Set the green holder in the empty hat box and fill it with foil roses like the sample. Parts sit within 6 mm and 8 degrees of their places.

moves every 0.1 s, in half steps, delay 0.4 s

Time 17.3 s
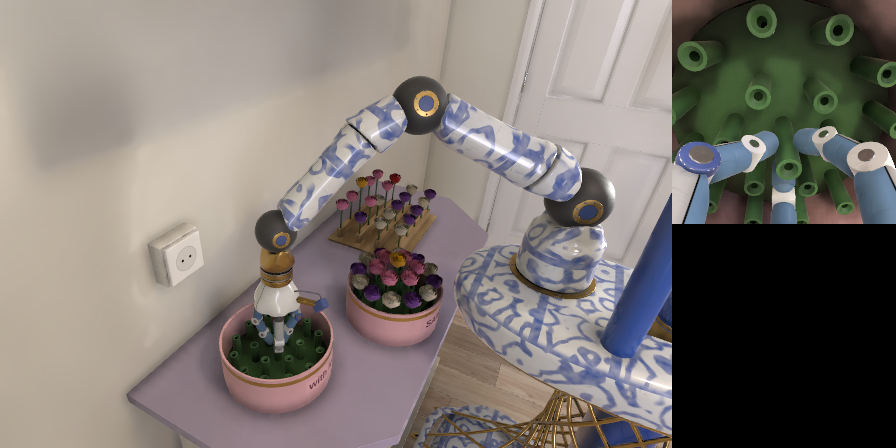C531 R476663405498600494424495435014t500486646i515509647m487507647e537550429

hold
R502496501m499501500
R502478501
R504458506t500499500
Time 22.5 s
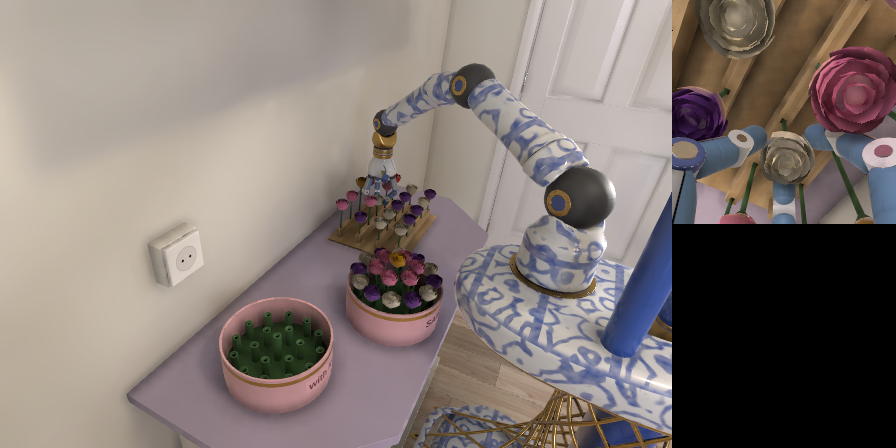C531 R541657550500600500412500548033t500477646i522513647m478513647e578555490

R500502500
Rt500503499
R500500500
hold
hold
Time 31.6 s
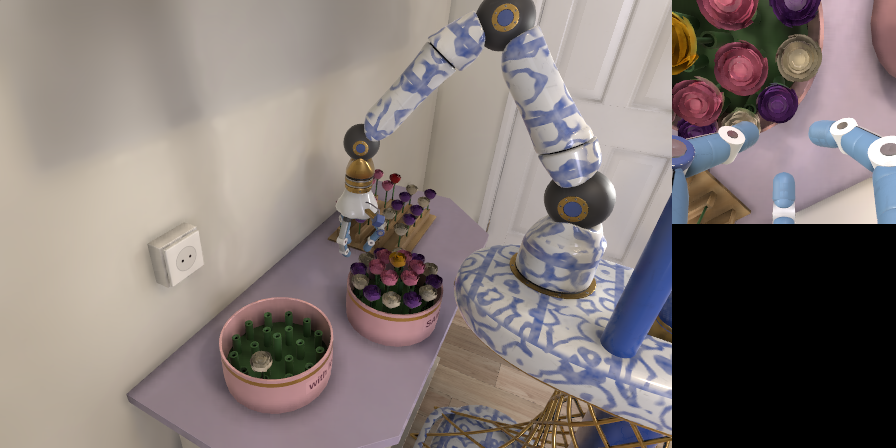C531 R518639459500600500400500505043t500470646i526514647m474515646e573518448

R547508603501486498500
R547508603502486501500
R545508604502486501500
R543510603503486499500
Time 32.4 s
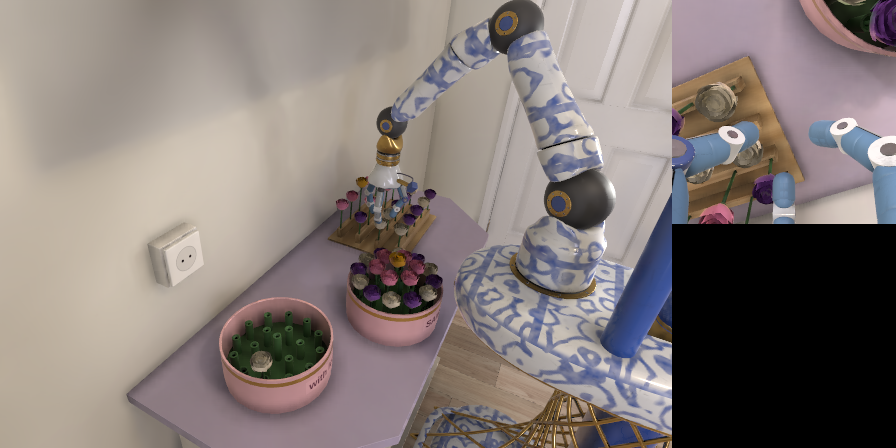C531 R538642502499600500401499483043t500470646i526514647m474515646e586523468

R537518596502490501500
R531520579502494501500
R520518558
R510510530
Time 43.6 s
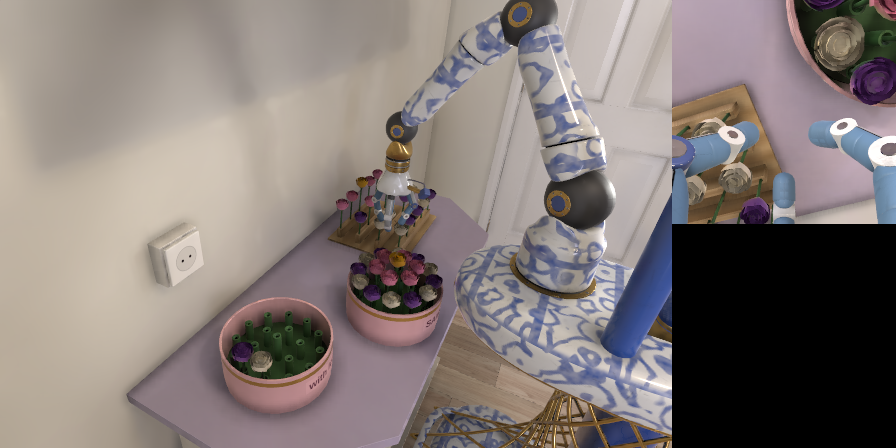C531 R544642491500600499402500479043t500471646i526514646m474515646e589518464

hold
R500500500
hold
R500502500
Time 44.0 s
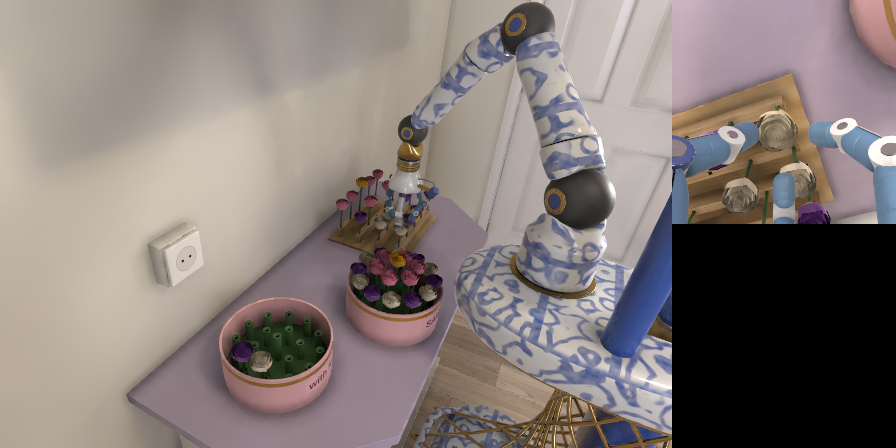C531 R552648505500600500402500480043t500471646i526514646m474515646e593524473

R500514500
R500528500
R498534499
R498532499t500502500i498499500m502499500
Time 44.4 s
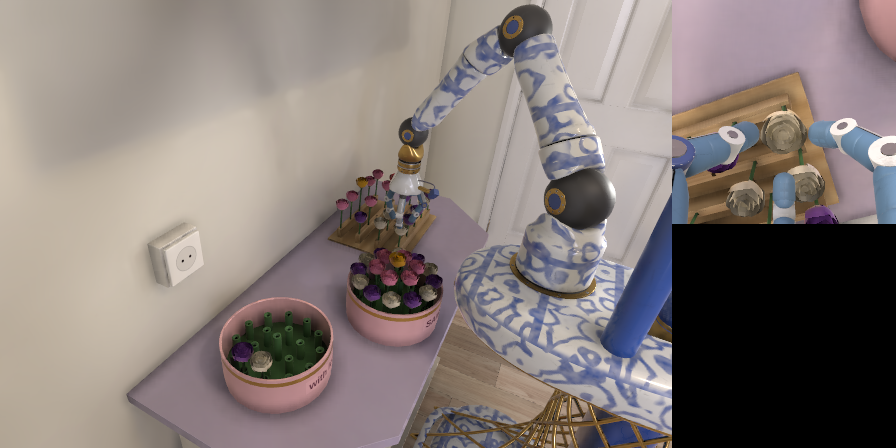C531 R553650506500600500402500480043t500471646i526514646m474515646e593525473

R500520500t500504500i496498500m503498500
R502510501m503498500
R500504500t500504500i496498500m503498500
Rt500504500i496498500m503498500
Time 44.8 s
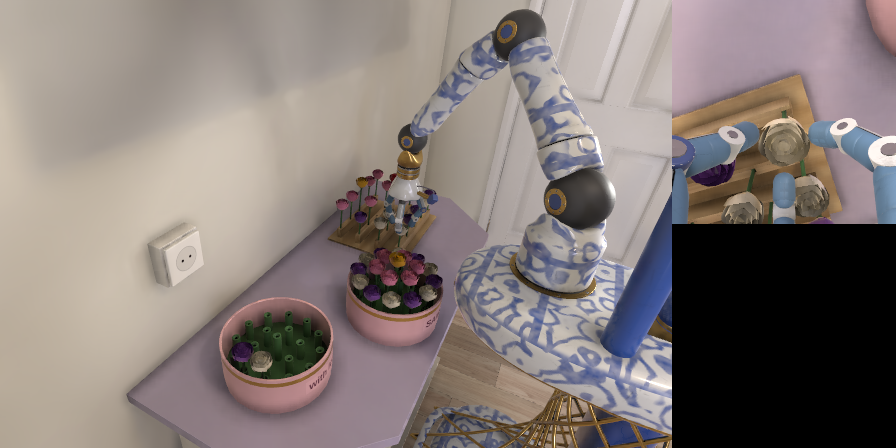C531 R553655506500600500402500480043t500471646i526514646m474515646e591527476

Rt500504500m503498500
Rt500499500i499500500m501500500
R500496500t500502499i496497498m505497498
R500484500t500503499i495497498
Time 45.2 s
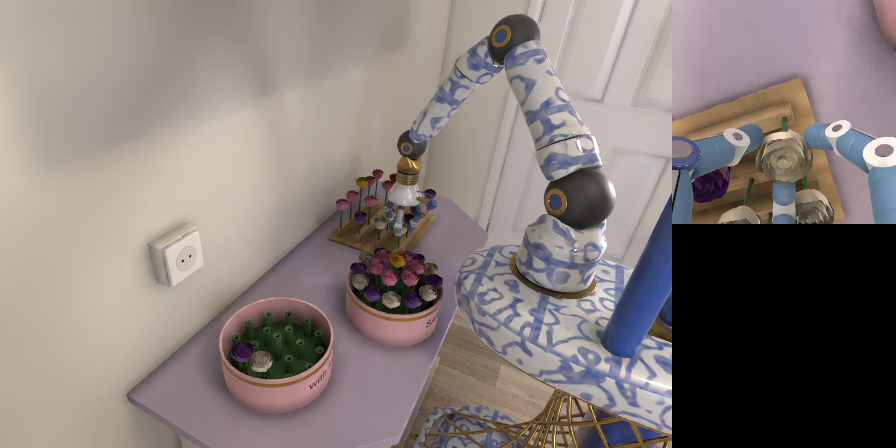C531 R553658506500600500402500481035t500475646i522512646m477513646e590529477

R501466498t500505499m506497498
R498446495i495498498m505497498
R489434489
R465444469
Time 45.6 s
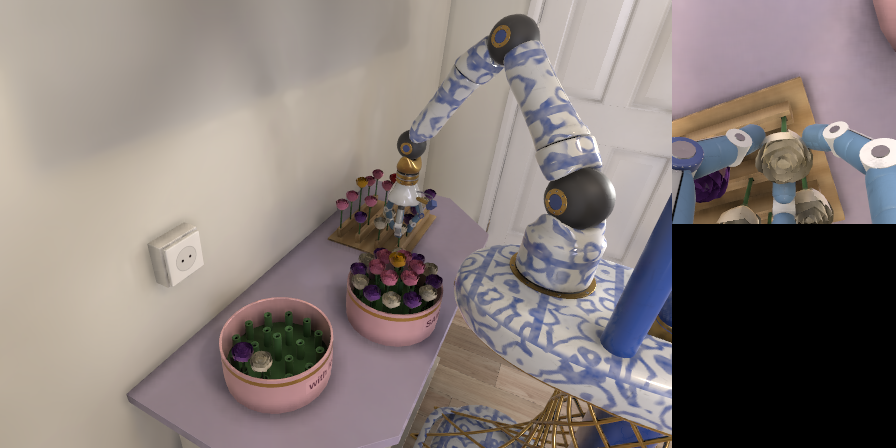C531 R552657506500600500402500480033t500475646i521512647m478513647e590529477

R440464446
R423478429498498499500
R421480423
R421482423
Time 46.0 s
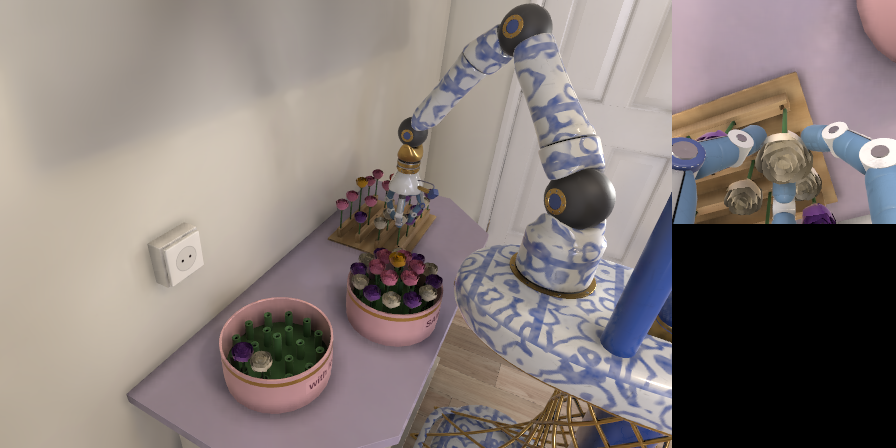C531 R552647505500600501402500481031t500477646i520511646m479512646e593523472

R421484422499498502500
R420486419
R420486419500498500500
R423488418498498499500
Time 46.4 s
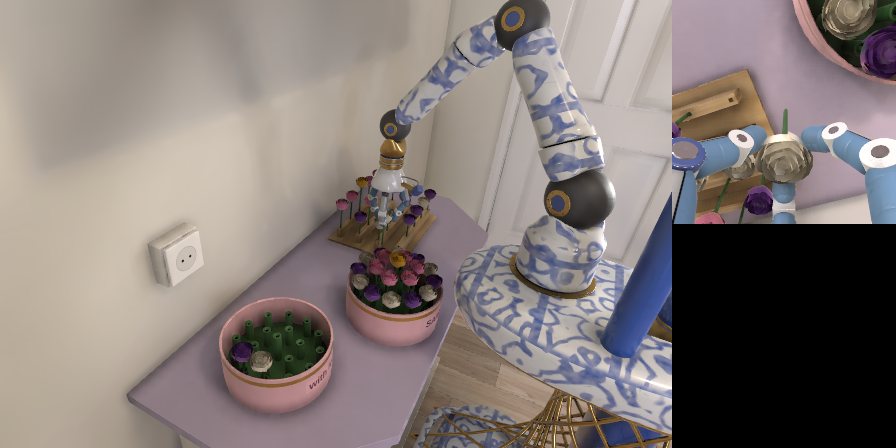C531 R537641492500600500402500480030t500477646i520511646m479512646e586520464

R425488419
R425490419499498502500
R425490417499496502500
R426490415e456520476
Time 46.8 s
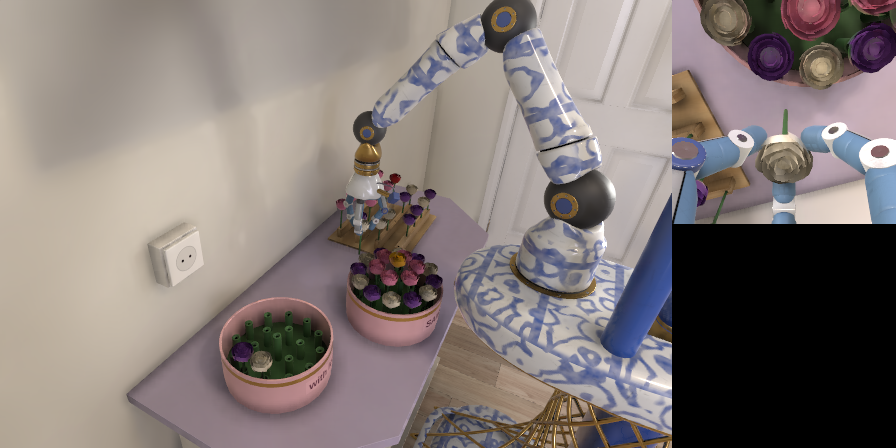C531 R520638475500600501402500479030t500477646i520511646m479512646e577520458

R426490415t500503498i497497499
R428490416500498500500
R429490414
R430492412
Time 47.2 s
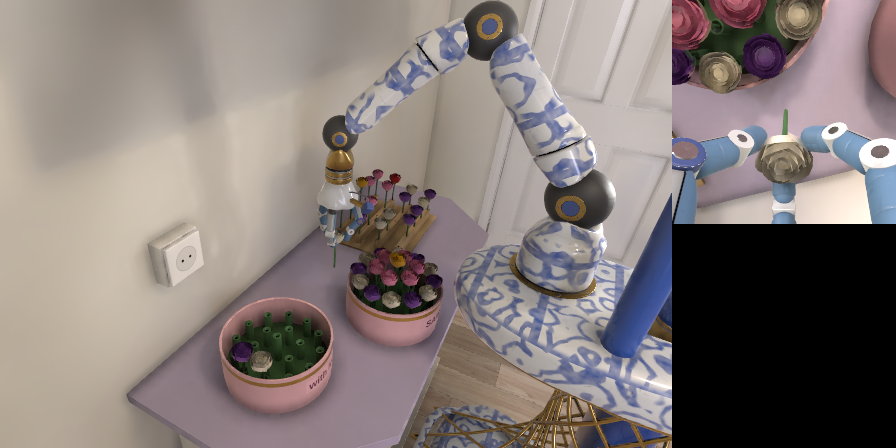C531 R506636460500600500403500477030t500477646i520511646m480512646e567523451

R431494413499498502500
R431494413
R431494413499498502500
R435496410499498502500
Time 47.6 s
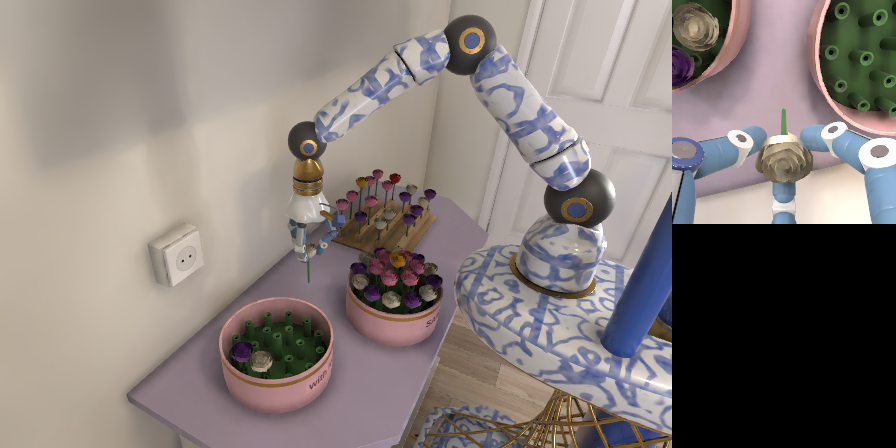C531 R488634440501600500403501476030t500477646i520511646m480512646e556528445

R435498410499496502500
R435500410
R440504414
R454512432
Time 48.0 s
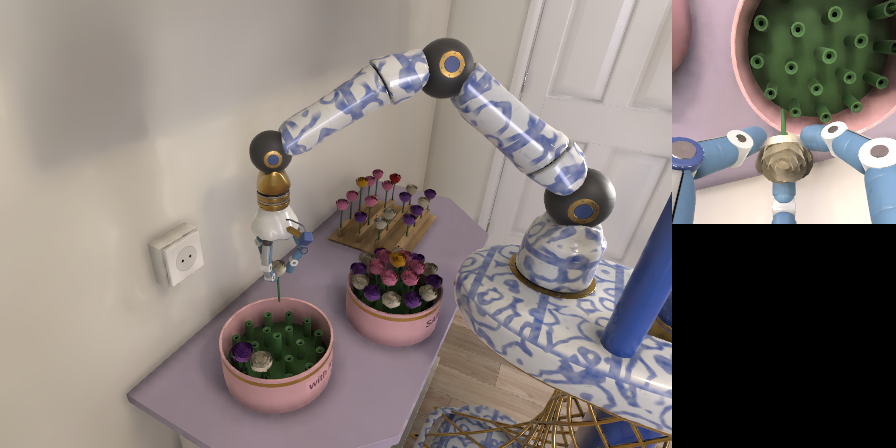C531 R473632422501600500403501475030t500477646i520511646m480512646e546537435

R470516456
R484512481
hold
hold
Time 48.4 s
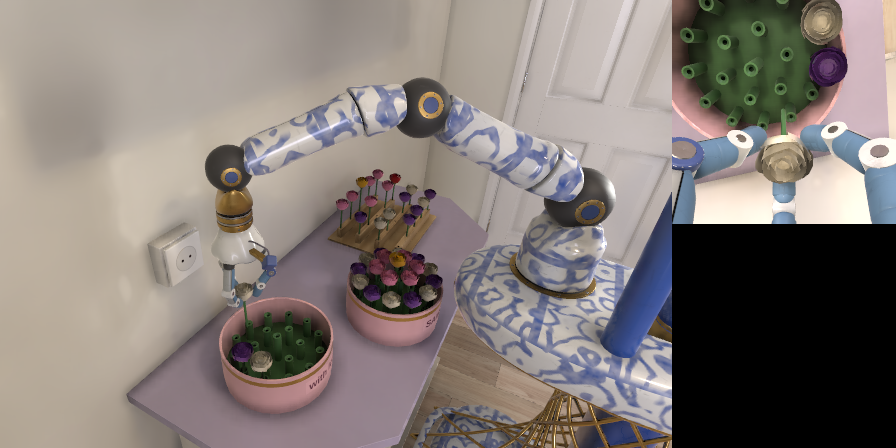C531 R459632403501600500404501473030t500477646i520511646m480512646e536551422

R500498500
R500502500i496498498m503498499
R498520499
R498540499
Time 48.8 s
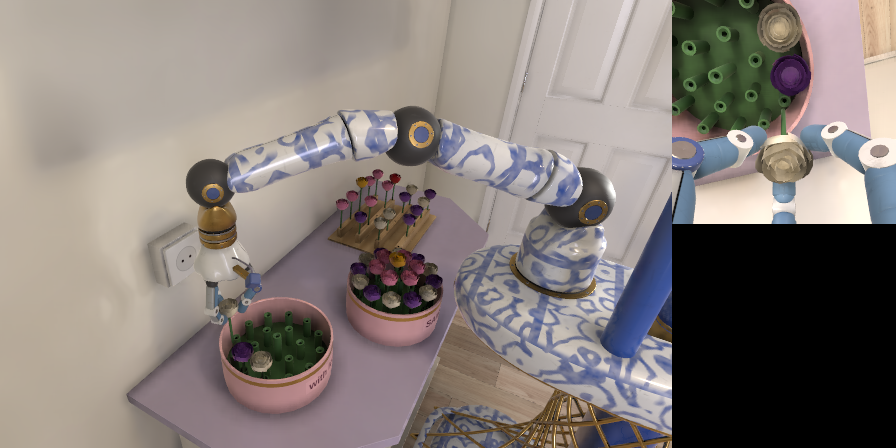C531 R455635397500600500404500473030t500477646i520511646m480512646e533559416

R498552499
R500554500
R500556500
R498554499i497498499m502498499
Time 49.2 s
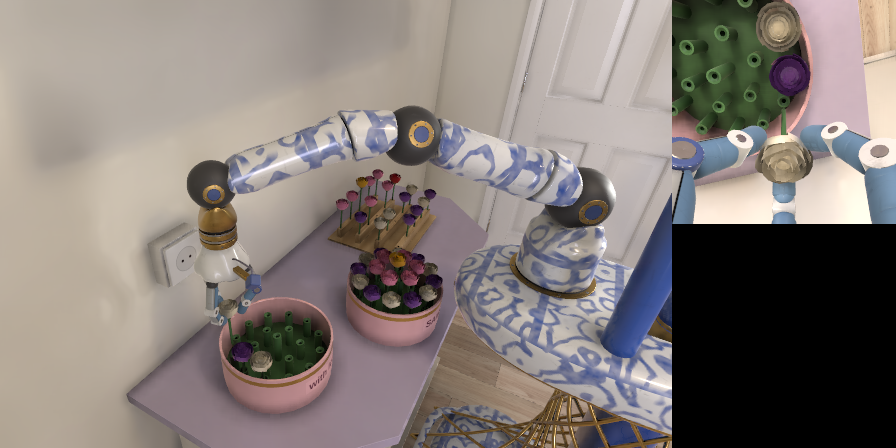C531 R455636397500600500404500473030t500477646i520511646m480512646e532559416

R499538497t500501500i499499500m501499500
R500518500t500499500i501500500m499500500
R500506500t500498500i501501500m499501500
Rt500498500i502501500m498501500
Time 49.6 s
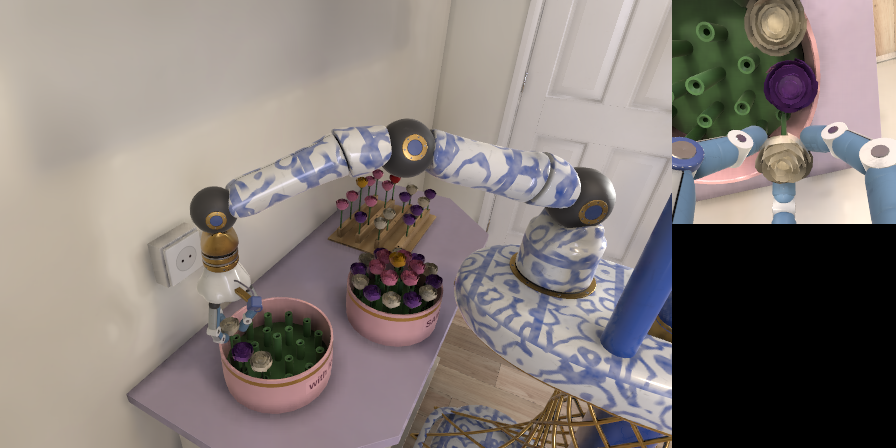C531 R455648397500600500404500473030t500477646i520511646m480512646e531565416

R500500500t500497500i502501500m498502500
Rt500497500i503502500m497502500
Rt500497500i503502500
R500496500t500497500i503502500m498501500
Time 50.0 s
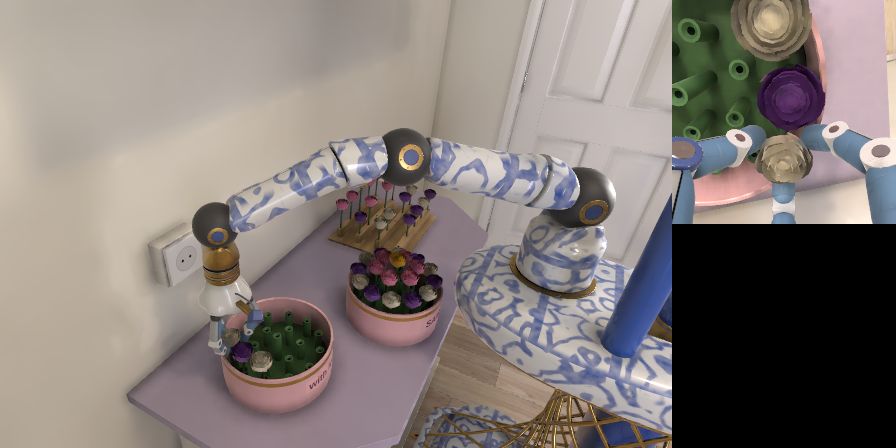C531 R455653397500600500404500473032t500476646i521511646m479512646e530568416

R500478500m498501500
R503458503t500499501
R515448521t500499501i501501501
R532450545501502498500e523432546
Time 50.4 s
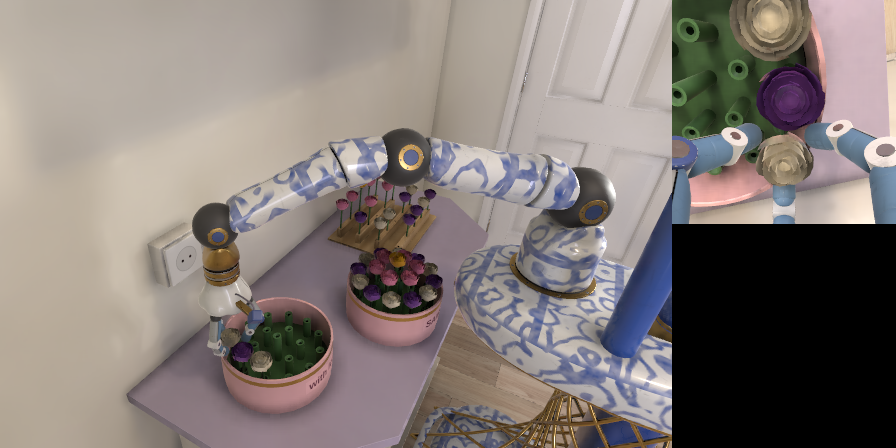C531 R454653397500600500404500473039t500473646i523513646m476514646e530568416

R546460568501508498500
R557474585500512500500
R563484592500514500500
R563490596501514498500
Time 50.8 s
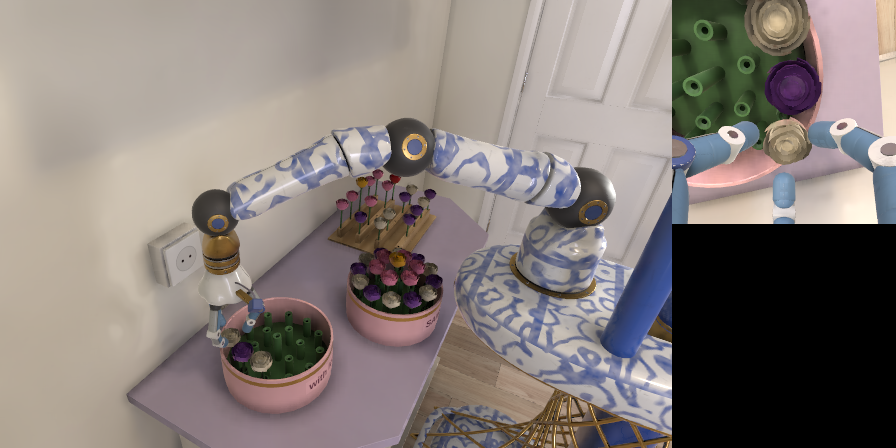C531 R456646398499600500404499473043t500470647i525514646m474515646e532562418

R559494596501514498500
R559498596499514497500
R559502596499514497500
R558504598501512498500
